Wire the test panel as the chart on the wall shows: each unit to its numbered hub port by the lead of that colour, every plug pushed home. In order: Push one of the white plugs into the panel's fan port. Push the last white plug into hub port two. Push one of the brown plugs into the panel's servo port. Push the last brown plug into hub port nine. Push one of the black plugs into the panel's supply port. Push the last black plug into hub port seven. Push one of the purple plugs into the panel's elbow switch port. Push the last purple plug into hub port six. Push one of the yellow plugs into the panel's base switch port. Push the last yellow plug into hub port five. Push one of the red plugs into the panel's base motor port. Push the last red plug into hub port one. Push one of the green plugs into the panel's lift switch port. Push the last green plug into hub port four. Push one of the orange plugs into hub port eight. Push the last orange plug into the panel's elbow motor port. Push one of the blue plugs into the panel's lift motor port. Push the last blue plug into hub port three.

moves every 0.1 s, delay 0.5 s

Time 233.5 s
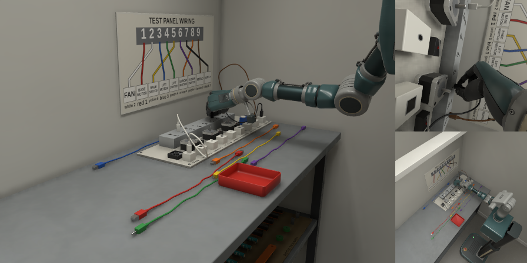C516 R514587602480558579402494479001t514535624i516557626m507545563r490543556l478542551e615555525

Rt501495500i499508498m500497505r500498506
Rt501498500i499505498m500499507r500499505l501498506
R500498497t501500500i500501500m500500504
R501493489t501499500i500500501m500500503r500498503l500500503
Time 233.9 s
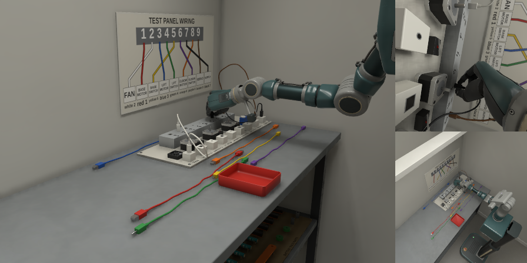C516 R515587602480559579402495479004t514533624i516559627m507545563r490543556l478542551e615555525

R504486479500500499500m500500502r500498503l500500502
R506477469t500499500m500500502r500499503l500500502
R510471462500501499500m500500502l501499502
R521470461499504498500m500500502r500501502
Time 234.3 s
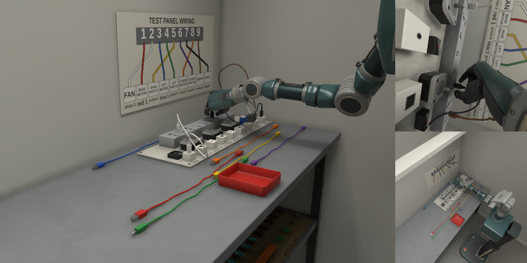C516 R515587602480558579402495480011t515528624i515567625m507543569r490541561l478540555e616555525

R534472465496508497500m499500502e520513480
R548483482493512497500e522510482
R557496501491516498500m500501502
R560505513489518498500
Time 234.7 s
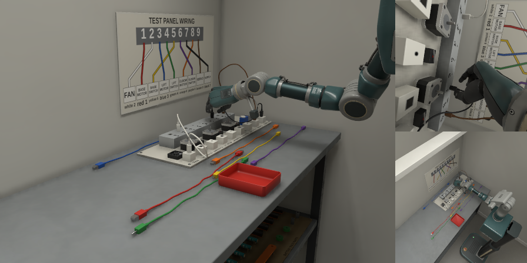C516 R517580592481559579402496479012t515528624i515567626m507543571r490540564l478539558e621560519

R560508518489519499500m500501501
R560509520490519500500
R561509520490518501500
R561508520490518502500e518499494
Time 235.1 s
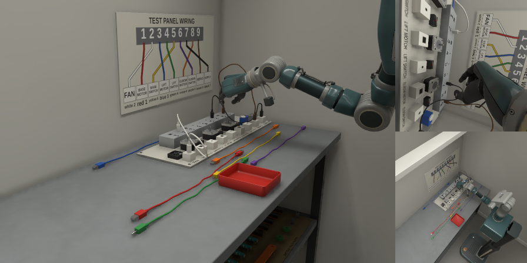C516 R534571581493565576400498493012t515527624i515567626m506542573r490540566l479539559e631564511

R560509519490518502500e515500494
R559510518490518503500e514499495
R557510518491518504500
R548511516492516504500
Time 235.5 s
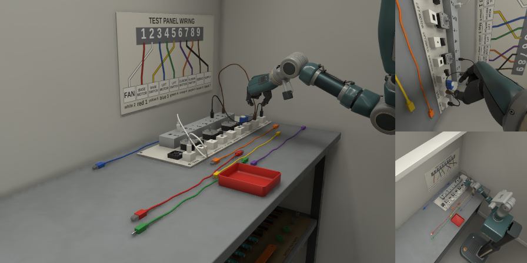C516 R561575589513576564402499520013t515527624i515567626m506543574r490540566l479539559e642564508

R537512512494513503500
R521513506496510502500
R508513501498506502500
R501508499499503501500
